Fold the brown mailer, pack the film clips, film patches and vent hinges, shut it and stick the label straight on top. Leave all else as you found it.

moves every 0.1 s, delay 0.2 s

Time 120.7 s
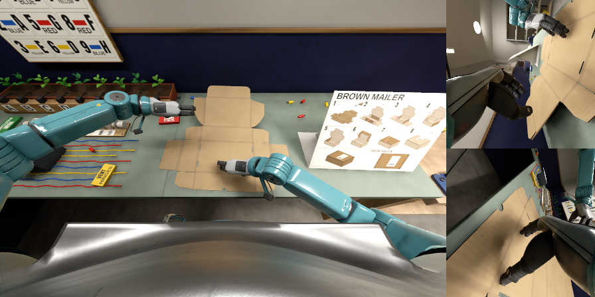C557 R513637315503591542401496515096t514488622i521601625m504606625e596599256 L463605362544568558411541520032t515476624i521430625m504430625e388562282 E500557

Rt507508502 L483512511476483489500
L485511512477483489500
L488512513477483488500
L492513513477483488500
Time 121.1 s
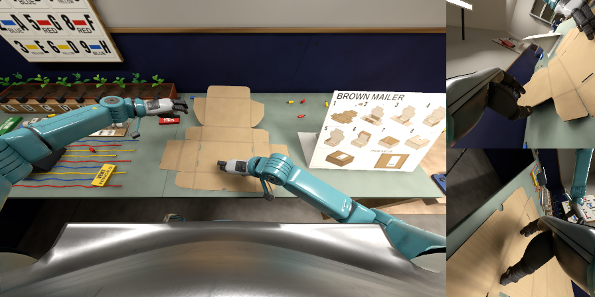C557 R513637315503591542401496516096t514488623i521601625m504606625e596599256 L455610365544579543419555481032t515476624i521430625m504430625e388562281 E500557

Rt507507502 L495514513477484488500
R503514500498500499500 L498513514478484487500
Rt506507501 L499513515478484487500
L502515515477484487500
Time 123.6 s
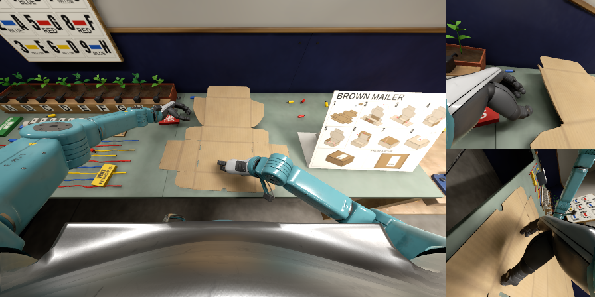C557 R513637315503591542401495516096t513487622i521601625m504606625e596599256 L457630384581558505507498400032t515476624i521430625m504430625e411567296 E500557

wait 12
L512505503499500499500t500498500i500502500m500503500
L524509505t500496500i500505500m500505500
L531509505500500499500t500496500m500505500
L530506504500499499500i500502500m500501500
L530503502t501488497i499508498m500504498
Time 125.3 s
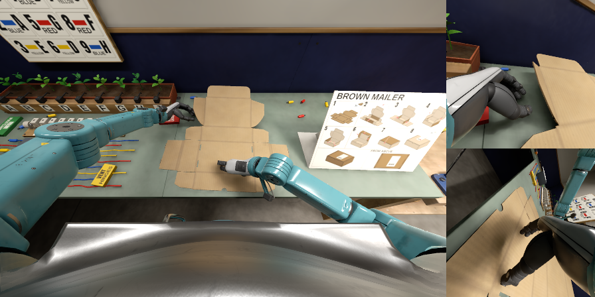C557 R513637315503591542401495516096t513487622i521601625m504606625e596599255 L466632385582557504507498400024t516473624i521434625m504434626e418570298 E500557

L528499500t500499500i500501500m500501500
L518488495498502501500t500493498i500505498m500504499
L506480488495504501500t499504502i500497501m500499501
L499478482493505499500t500504502i500497501
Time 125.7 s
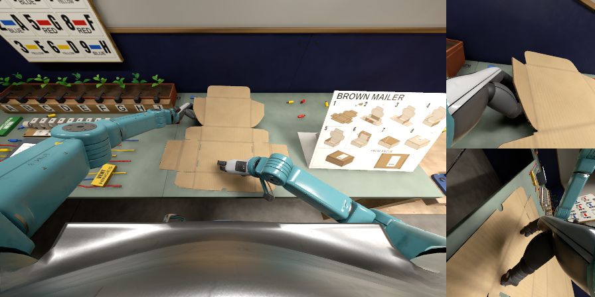C557 R513637315503591542401495516096t513487622i521601625m504606625e596600255 L476631384582557503507496400015t515467623i521438625m504436625e420568299 E500557

L498483477491505498500t500506501
L498488474491505497500t500505501
L498493472492505496500t501504500
L498499470495504495500
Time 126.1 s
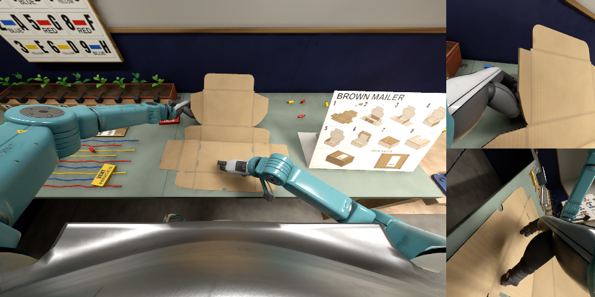C557 R513637315503591542401495516096t513487622i521601625m504606625e596599255 L476623374583555492500485401020t514470624i521436625m504435625e408557299 E500557

Ri504489502 L498503470498502496500
R503515499503500498500 L498506469499500497500t500505501
R502516499508500498500 L498508470
R502516498510500498500 L499511469t497507502
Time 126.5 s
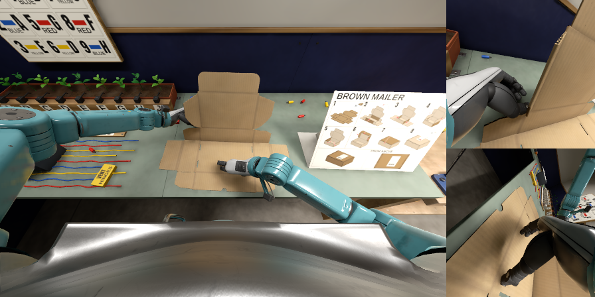C557 R513637315503590544401495516096t513487622i521600625m504606625e596600254 L475623361586549488497481402018t518468624i521435626m504435625e399557293 E500557

R502516499510499498500 L499514470500501501500t495507502
R501516500510499498500 L499512477502501502500t495506501
R501517500510499498500 L500511484504501504500
R502516501506500498500i503490503 L500511488506501505500t496505500
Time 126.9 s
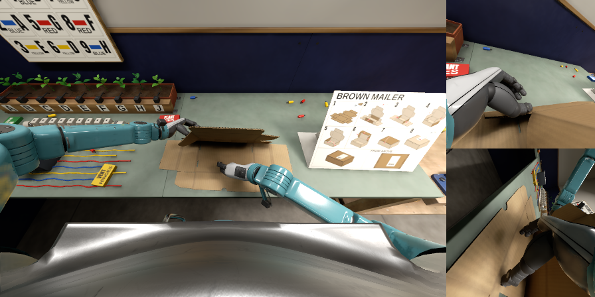C557 R513637315504581559401493515096t512487621i521599625m504606625e596602248 L475627349586550488496482402021t517471625i521435626m504435625e392561286 E500557

Rt508506502 L499512489508501507500t496505500
Ri503491502 L500514488511501509500
R502515503 L501515489512501510500t493509501
Ri504493501 L502514492508501507500t490511502
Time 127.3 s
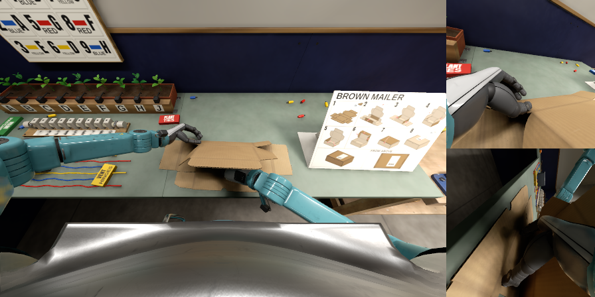C557 R512637315503577564401492515096t511487621i521598627m504606625e595602244 L474629345581559493497493400016t521466623i521435626m504435625e389565282 E500557

Ri504494501 L502512496502501503500t486515503
Rt510506501i504495501 L502509501494501497500t484517503
R503515503497500498500 L501505506488500493500t483519503
R503514504493500499500 L501499514487499490500t482520502
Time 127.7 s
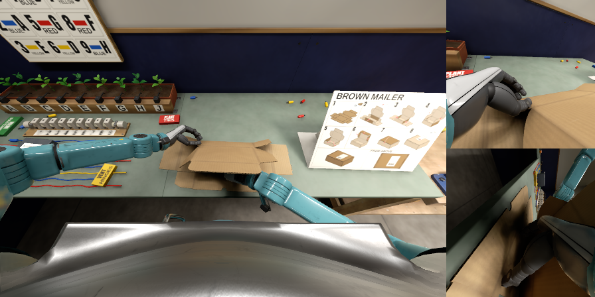C557 R512637315503576564401492514096t511487621i520598626m504606625e595602245 L474629344579561495496497400014t522464623i521435626m504435625e389565281 E500557

R502513505488500499500 L500493523488499490500t484519501
R502513505486500499500 L500492533492499494500t487515500
R502513505486500499500i505493501 L500494540
R502513504486501499500t509504501 L501504542t498502500
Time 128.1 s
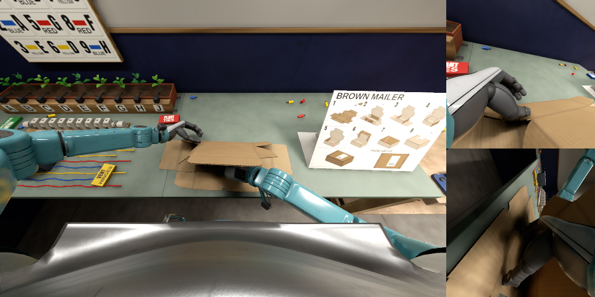C557 R513637315503583555401494515096t511488621i520599626m504606625e596601250 L475626352586549487496481402031t506482625i521435626m504435625e394560289 E500557

R502513503487501499500 L501513539t502498500
R502513502490500499500i504492502 L501511525t505494500
Ri503491502 Lt509490500
Lt509490500
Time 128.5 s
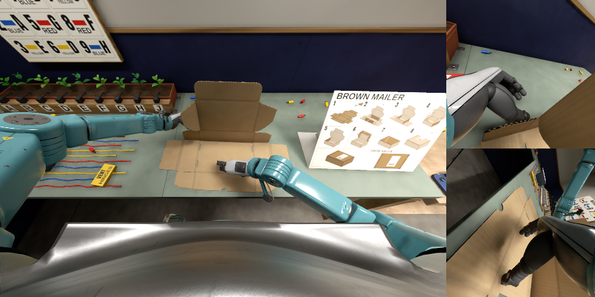C557 R512637315502591542401495516096t513488621i522599626m504606625e596599256 L475629366586549486495481402031t506481625i521435626m504435625e406561296 E500557

Lt508492500
Lt504496500
Lt501498500
Ri502491502
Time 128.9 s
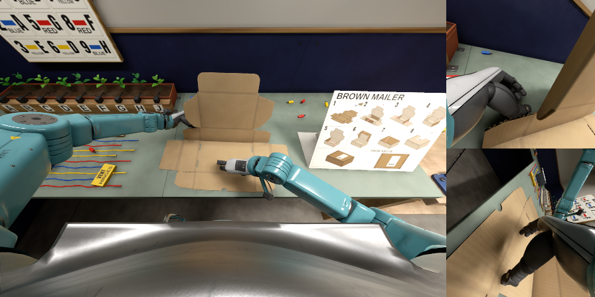C557 R513637316502591542401495516096t513488621i522599626m504606625e596599256 L475629367586549487496481402021t516471625i521435626m504435625e406562296 E500557

hold
hold
Lt500501499
hold
hold
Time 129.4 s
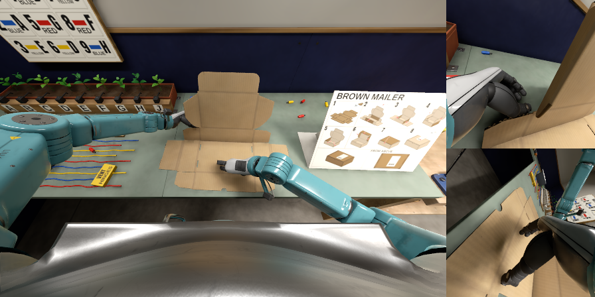C557 R513637316502591542401495515096t513488621i521599626m504606625e596599256 L475629367586549487496481402020t515470625i521435626m504435625e406562296 E500557

Lt499501500
Ri502491502 Lt499501500
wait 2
Lt499501501
Ri502492501
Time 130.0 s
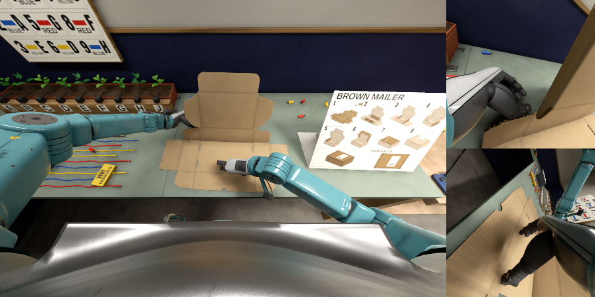C557 R513637316502591542401495515096t513488621i521599626m504606625e596599256 L475629367586549487496481402021t515471624i521435626m504435625e406561297 E500557

hold
Ri502493501
hold
Ri502492502
Ri502491502
hold
Rt508504501
Lt500500499
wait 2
Le501498502
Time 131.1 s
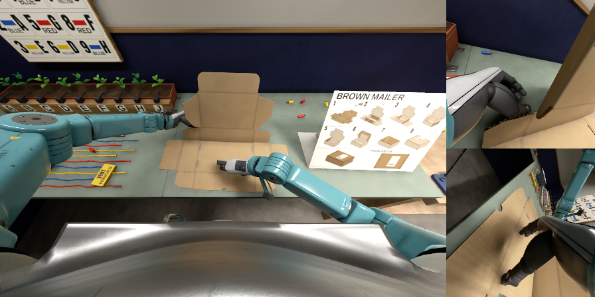C557 R513637316502591542401495515096t513488621i521599626m504606625e596599256 L475629367586549487496481402021t515471624i521435626m504435625e406562296 E500557

Ri501491502 Le503494504
Le504492505
Lt500501501e504492505
R502506501 L486501505502501503500t500508501i500494500m500494500
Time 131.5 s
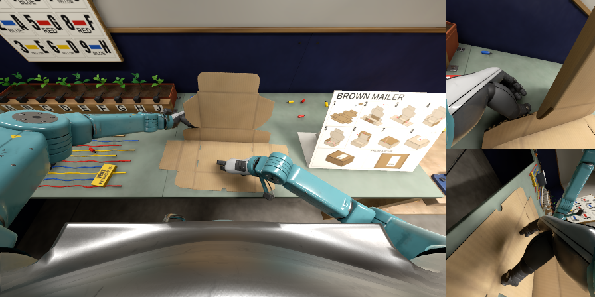C557 R513637315502591542401495515096t513488621i521599626m504606625e596599256 L475629367586549487496481402021t515471624i521435626m504435625e407560298 E500557

R502493501498501498500i502492501 L462501511505502508500t500515500i500488500m500488500
R502485509495501499500i502492501 L445496515509505513500t500515500i500486500m500486500
R501485523490500500500t500499501i501502500e493493528 L442488513514509516500t500509500i500490500m500490500
R502490534486499500500t496497501i499512498e488489538 L454483501516512519500
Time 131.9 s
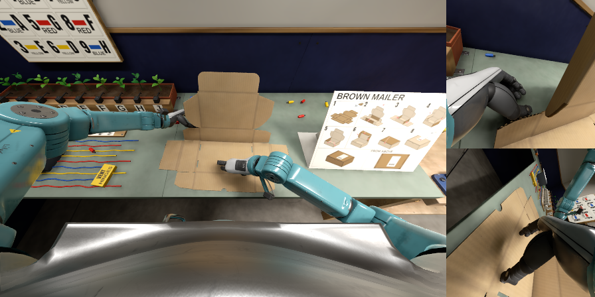C557 R513636315503592540401496515094t518491622i522594627m504606625e596599257 L468629368583554487496484401033t515478625i521430626m504430625e406557298 E500557

R502494538484498501500i499513497e485487540 L471485481514513522500
R502496538483498501500t497498500 L486486461512514524500
R502497537483498501500 L497487448510514525500
R502497528487499501500i500502499 L502489453508512521500
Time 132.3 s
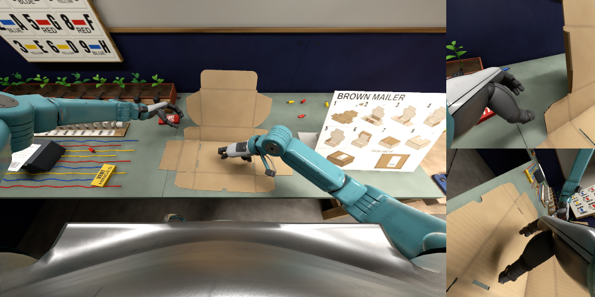C557 R514631326502597523401499514096t517488623i522602626m504606625e592594270 L448624368563577490482501402052t515487625i521420626m504420626e397546294 E500557

R501499514 L503493470504508513500
L503496484502504507500
L503497489502503505500
R500500500 L502498489501503505500
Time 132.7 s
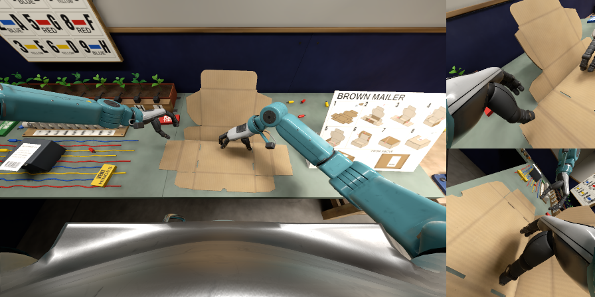C557 R514631337501600505401500513096t515488623i521602625m504606625e585589282 L447620350536593492465506407052t515487625i521420626m504420626e389528289 E500557

R500500500500500500500 L502498489500503505500
Re500500500 L502498489501503505500e496496496
L502497489501503505500e492500492
L501496486501503506500e491500491
